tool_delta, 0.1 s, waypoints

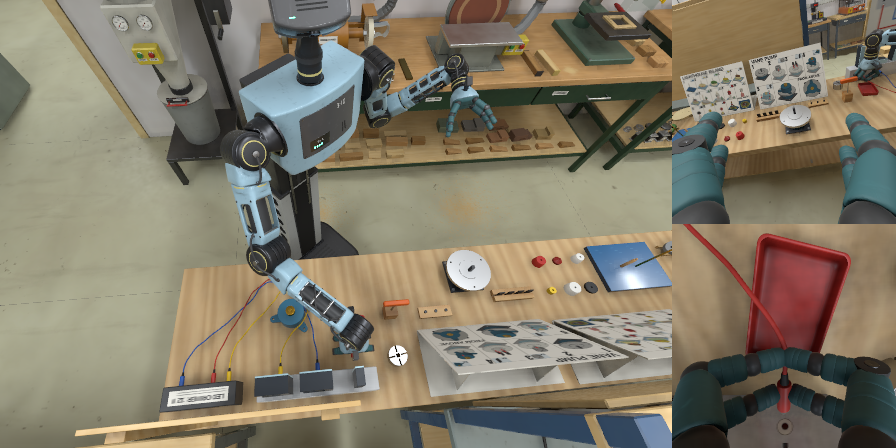R 63 1017 156, 0 100 0, 100 0 9, 0, tips 19 -5 107, 19 5 108, -19 11 108, -19 -11 108. L 441 689 771, 12 31 -94, -97 22 -5, 112, tips 19 66 131, 19 -66 131, -19 -66 131, -19 66 131. Base. Camera 1051, 1 86 51, 100 -1 0

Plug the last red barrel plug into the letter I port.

R488501504500500499500t500510491i500485486m500484487r500516487 L500500500 B500500500
